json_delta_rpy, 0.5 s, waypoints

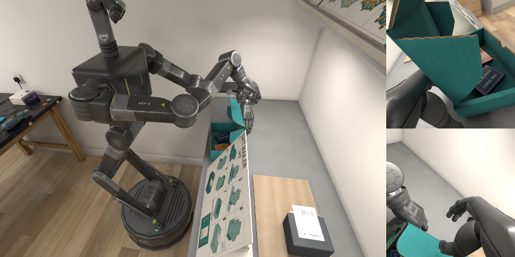R 538 150 1088, -7 -1 -100, 98 16 -7, 48, tips 15 16 124, 24 78 125, 6 78 125, -10 40 66, -22 39 60. L 520 213 874, -21 -12 -97, -34 94 -4, 96, tips 15 12 123, 21 -106 124, 4 -106 125, -13 -107 122, -28 -102 104. Base. Camera 517 -694 1606, -22 74 -64, 97 24 -4

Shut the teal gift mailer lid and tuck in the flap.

{"right": {"position": {"x": -19.1, "y": -1.6, "z": -16.9}, "rotation": {"roll": 0.0, "pitch": -0.2, "yaw": -0.1}, "grip": 0.49, "thumb": {"thumb_x": 0.1, "thumb_y": 0.4, "thumb_z": -0.2}, "index": {"index_x": 0.0, "index_y": -0.1, "index_z": 0.0}, "middle": {"middle_x": 0.0, "middle_y": 0.1, "middle_z": 0.0}, "little": {"little_x": 0.2, "little_y": 0.0, "little_z": 0.1}}, "left": {"position": {"x": 1.3, "y": 0.9, "z": 0.3}, "rotation": {"roll": -0.1, "pitch": 0.1, "yaw": 0.8}, "thumb": {"thumb_x": -0.2, "thumb_y": -0.1, "thumb_z": 0.3}, "index": {"index_x": 0.1, "index_y": -0.5, "index_z": -0.2}, "middle": {"middle_x": -0.1, "middle_y": -0.2, "middle_z": 0.0}, "ring": {"ring_x": 0.0, "ring_y": -0.1, "ring_z": 0.0}, "little": {"little_x": -0.5, "little_y": -2.1, "little_z": -1.4}}, "base": {"forward": 0.0, "left": -0.1, "turn_left": 0.0}}
